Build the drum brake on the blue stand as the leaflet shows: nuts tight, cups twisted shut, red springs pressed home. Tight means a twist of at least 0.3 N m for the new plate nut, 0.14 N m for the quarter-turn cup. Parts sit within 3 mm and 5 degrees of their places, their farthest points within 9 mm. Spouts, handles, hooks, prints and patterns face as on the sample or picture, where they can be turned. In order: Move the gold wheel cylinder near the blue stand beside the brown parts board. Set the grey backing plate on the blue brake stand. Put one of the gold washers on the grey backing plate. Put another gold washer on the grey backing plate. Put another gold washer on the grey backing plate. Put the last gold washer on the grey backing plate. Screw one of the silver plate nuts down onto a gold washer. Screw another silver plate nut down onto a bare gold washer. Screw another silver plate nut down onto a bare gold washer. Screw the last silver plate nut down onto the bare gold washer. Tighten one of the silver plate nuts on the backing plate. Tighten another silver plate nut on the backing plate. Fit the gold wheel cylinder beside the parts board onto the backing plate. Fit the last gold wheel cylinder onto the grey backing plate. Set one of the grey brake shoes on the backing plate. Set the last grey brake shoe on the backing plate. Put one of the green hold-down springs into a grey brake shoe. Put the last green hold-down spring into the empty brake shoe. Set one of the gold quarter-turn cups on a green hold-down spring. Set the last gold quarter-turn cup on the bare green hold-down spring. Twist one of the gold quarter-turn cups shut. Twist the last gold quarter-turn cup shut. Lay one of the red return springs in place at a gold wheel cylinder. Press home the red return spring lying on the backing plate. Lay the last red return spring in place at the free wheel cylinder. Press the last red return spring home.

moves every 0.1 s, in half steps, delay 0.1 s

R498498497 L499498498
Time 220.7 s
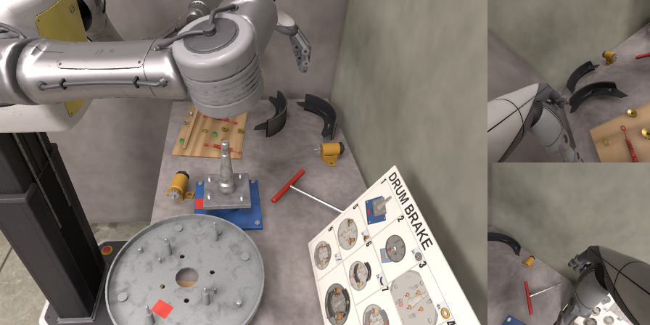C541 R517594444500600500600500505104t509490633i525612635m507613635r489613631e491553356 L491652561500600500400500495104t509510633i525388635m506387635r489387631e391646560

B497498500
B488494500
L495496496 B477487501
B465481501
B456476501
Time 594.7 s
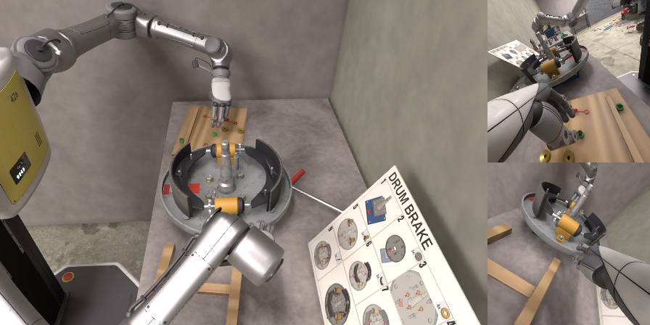C541 R505683367500600500511500599040t531605601i529655605m505666608r481656605e435651294 L474683517484599496477500597023t515469634i526430635m507430635r489457571e397609556

Rm500500501 L497514500502500499500
Rm500498503 L496534501e509514496
L496544501e511520495
L496544501e506522495
L497540500e508524494
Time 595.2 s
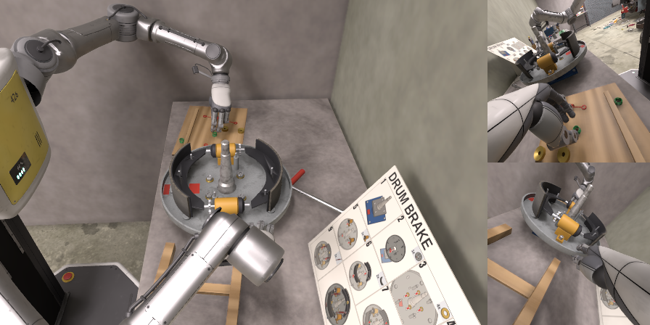C541 R505682367500600500511500599040t531605601i529655605m505667609r481656605e435651294 L473692518485599496477500597023t515469634i526430635m507430635r489457571e397612555

L497534500e508520494
Rm500497503 L499520498
hold
hold
Rm500497503 Lt500499500i500501500m500500501
Rm500497504 Lt501495500i500505500m500504500
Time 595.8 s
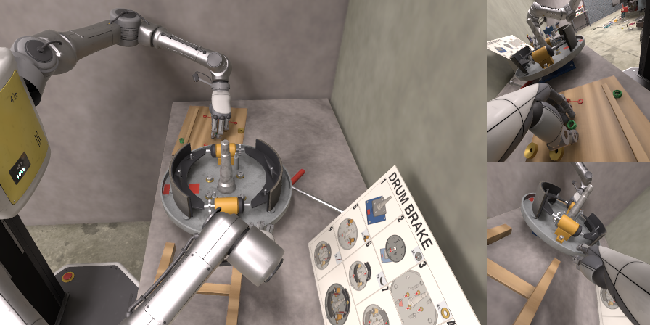C541 R505682367500600500511500599039t531605601i529655605m505666609r481656605e435651294 L474696518485599496477500597022t515469634i526430635m507431635r489457571e398615555

hold
L497500500t501495500i499505500m500505500
Lt501496500i499505500m500504500
Lt501496500i500505500m500504501
Lt500501500i500500499m500504501
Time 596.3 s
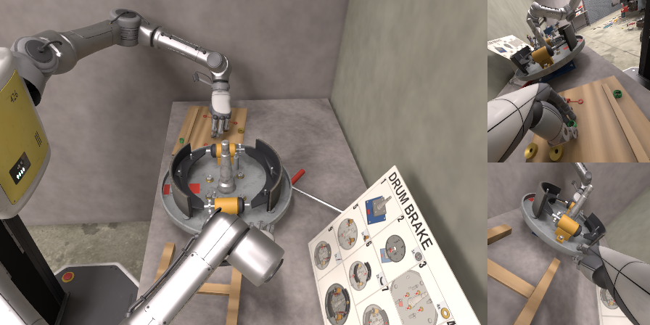C541 R505682367500600501511499599040t531605601i529655605m505666610r481656605e435651294 L474696518485599496477500597011t516464635i526436636m507437635r489457571e398615555

Rm500496504 Lt500497499i500502499m499500500
Lt501492498i499504499m499501499r500500499
Lt501487497i499506499m499503498r500500497
Lt501487496i499507498m500505498
Lt501489497i499507498r500500497
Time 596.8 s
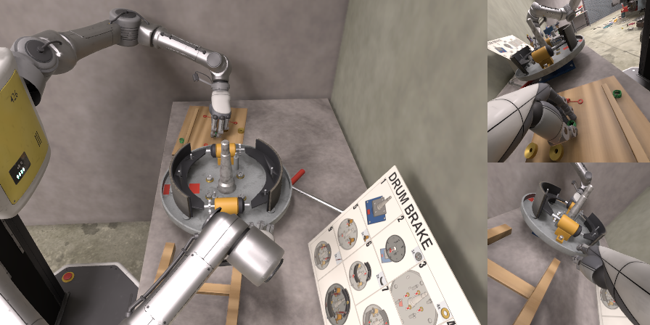C541 R505682367500600501511499599039t531605601i529655605m505666610r481656605e435651294 L473696518485599496477500597008t517461634i526437636m507437635r489457568e398615555

Lt501489497i498508498m500506498r500500497
Lt501490497r500500497
Rm499496505 Lt501489497r500500497
Lt501490497i499506498m500504498
Lt500496499i500502499m500502499r500499500
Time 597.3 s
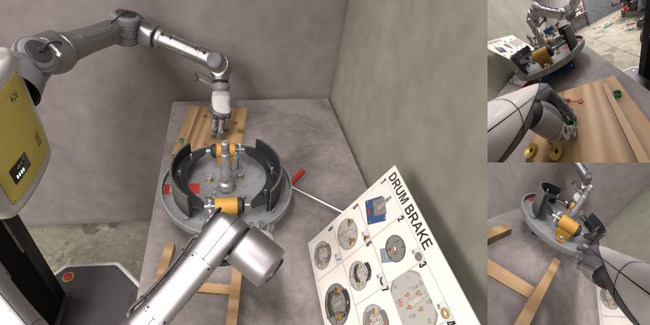C541 R505682367500600501511499599039t531605601i529655605m505666610r481656605e435651294 L473696518485599496477500597008t516462635i526438636m507437635r489457564e398615555

Lt500500499i500499500m500499500r500500502
Rm500496504 Lt500501500
Li500499500m500499500
Lt500501500i500499500m500498500
Lt500502500i500497500m500496501
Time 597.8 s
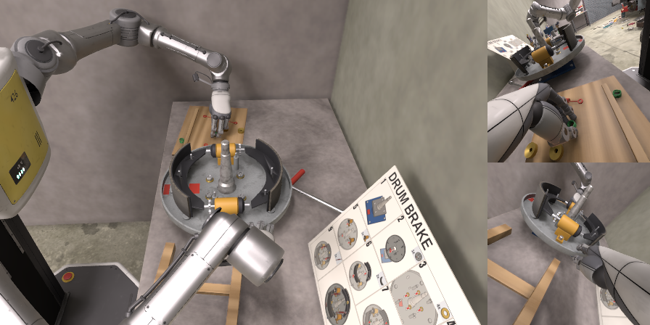C541 R505682367500600501511499599039t531605601i529655605m505666610r481656605e435651294 L473696518485599497477500597011t516464635i526436636m507437634r489457566e398615555

Lt499506500i499493500m500492501r500500501
Lm500490501r500500503
Li500496499m500490501r500500504
Lt500501499i500499499m500492501
Lr500500502
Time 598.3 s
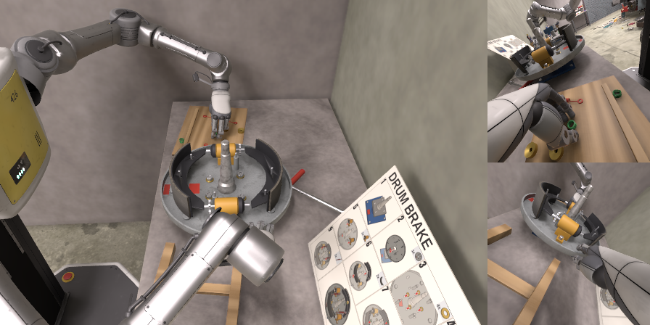C541 R505682367500600501511499599039t531605601i529655605m505666610r481656605e435651294 L473696518485599496477500597025t515469634i525429635m506427634r489457570e398615555

Li500501500
Lm501498501
Lm501498502
Lt500500501m501499502
hold
L497488500m500500501
L497472500m500500501
L499454498m500502500
